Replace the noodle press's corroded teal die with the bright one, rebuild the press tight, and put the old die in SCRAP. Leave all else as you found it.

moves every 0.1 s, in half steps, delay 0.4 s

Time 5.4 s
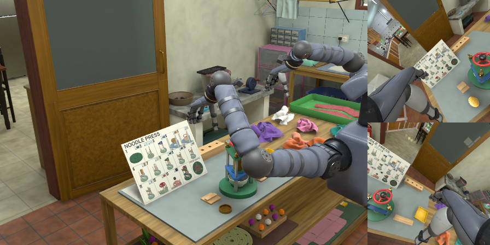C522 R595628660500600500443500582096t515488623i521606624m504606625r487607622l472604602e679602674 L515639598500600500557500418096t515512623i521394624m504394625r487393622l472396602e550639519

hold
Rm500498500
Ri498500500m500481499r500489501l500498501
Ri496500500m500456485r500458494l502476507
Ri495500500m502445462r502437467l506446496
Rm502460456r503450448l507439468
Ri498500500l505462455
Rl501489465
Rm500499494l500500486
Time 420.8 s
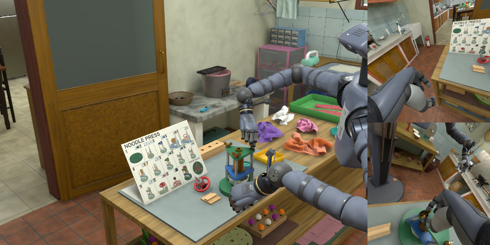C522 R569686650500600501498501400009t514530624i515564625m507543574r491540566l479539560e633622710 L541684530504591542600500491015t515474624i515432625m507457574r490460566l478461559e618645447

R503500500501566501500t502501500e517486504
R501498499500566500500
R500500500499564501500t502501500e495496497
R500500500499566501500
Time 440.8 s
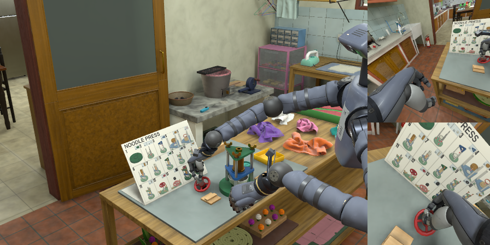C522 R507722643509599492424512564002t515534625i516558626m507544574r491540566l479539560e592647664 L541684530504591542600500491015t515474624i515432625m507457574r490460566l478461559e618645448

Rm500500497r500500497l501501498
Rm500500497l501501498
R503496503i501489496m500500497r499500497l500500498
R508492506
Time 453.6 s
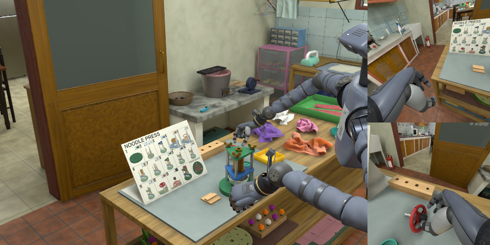C522 R566721731465587465430500571022t515521624i516572625m506544574r490541566l479539560e663634715 L541684530504591542600500491015t515474624i515432625m507457574r490460566l478461559e618645447

R500508500501502499500t500496501
hold
hold
Rt500503500i500498500
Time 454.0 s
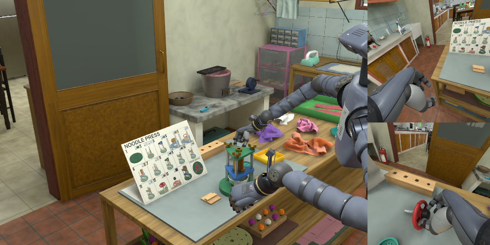C522 R565727730469591472433500574014t515527624i515567625m506544573r490540565l479539558e662638714 L541684530504591542600500491015t515474624i515432625m507457574r490460566l478461559e618645448

Rt500506500i500496500
Rt500506500i500496500
Rt500505500i500496500
Rt500505500i500495500
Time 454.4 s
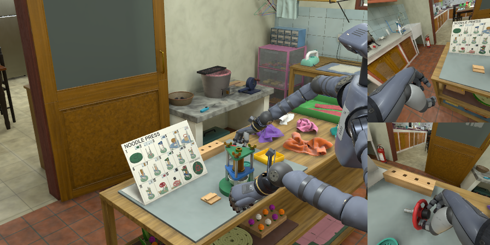C522 R565728730470591473434500575019t515523625i515570625m506544574r490540566l478539560e661639714 L541684530504591542600500491015t515474624i515432625m507457574r490460566l478461559e618645448

Rt500502499i500498499
Rt500506498i501494498m500500498r500500499l501500498
Rt501510497i502490497m500500497r500500497
Rt501511497m500500497l501500497
Rt501511497i501490497m500500497r500500497
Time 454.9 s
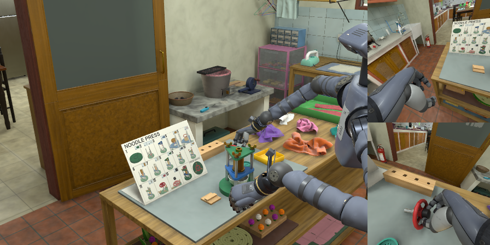C522 R565728730470591473434500575011t515529625i515566626m506544574r490540566l478539560e661639714 L541684530504591542600500491015t515474624i515432625m507457574r490460566l478461559e618645448

R499498499m500500497r500500497l501500497
R495490494507500493500m500500497r500500497
R487482488515500484500m500500497r500500497l500500498
R483476483518500478500m500500497r500500497l500500498
R480474480520498477500
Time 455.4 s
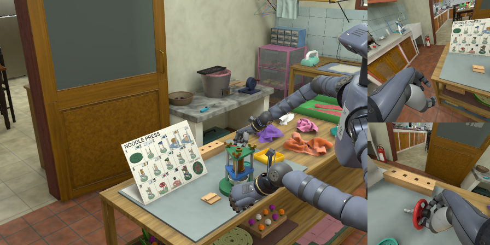C522 R565728730470591473434500575010t515530624i516566625m506544571r490540563l479539557e661639714 L541684530504591542600500491015t515474624i515432625m507457574r490460566l478461559e618645447

R477476480520498477500m500500497r500501498l500501498
R477480480520500477500
R476482479521500476500
R474486477521500476500m500501498r499501498l500501499
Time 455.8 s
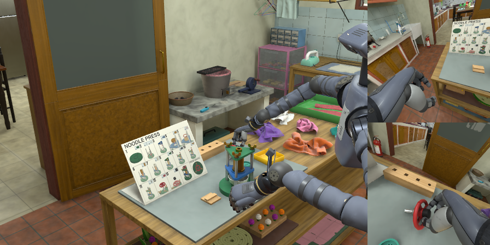C522 R563725728479596482434500575010t515530624i515566625m507544567r490540560l479539554e659638714 L541684530504591542600500491015t515474624i515432625m507457574r490460566l478461559e618645447

R473488476521500476500
R473490476520500477500e440500484
R474494477521500479500r500502499l500501499
R474496477523500477500
